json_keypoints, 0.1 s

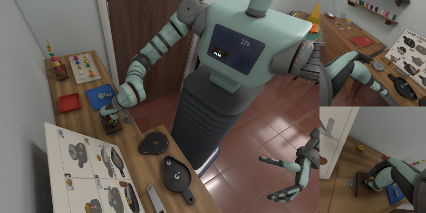R 536 -190 58, 0 0 -100, 62 -78 0, 6, tips 15 29 104, 19 45 103, 6 51 105. L 340 324 153, 54 -71 -45, -72 -67 19, 81, tips 13 10 103, 18 -89 104, 3 -89 105. Base. Camera 682 184 601, -50 -42 -76, -71 70 8
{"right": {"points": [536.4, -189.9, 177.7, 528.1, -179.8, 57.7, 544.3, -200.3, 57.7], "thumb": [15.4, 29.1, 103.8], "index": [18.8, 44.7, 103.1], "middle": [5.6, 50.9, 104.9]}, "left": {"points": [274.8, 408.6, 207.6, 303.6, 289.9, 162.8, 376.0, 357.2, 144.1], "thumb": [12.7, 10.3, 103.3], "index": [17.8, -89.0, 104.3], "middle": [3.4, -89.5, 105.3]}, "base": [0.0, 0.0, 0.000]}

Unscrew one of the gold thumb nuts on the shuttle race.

{"right": {"points": [536.5, -190.9, 177.6, 530.0, -183.3, 57.6, 542.4, -198.9, 57.6], "thumb": [14.0, 49.7, 94.8], "index": [17.7, 39.9, 101.1], "middle": [4.6, 38.0, 98.8]}, "left": {"points": [274.7, 408.4, 207.7, 303.6, 289.7, 162.9, 376.0, 356.9, 144.2]}, "base": [0.0, 0.1, 0.000]}
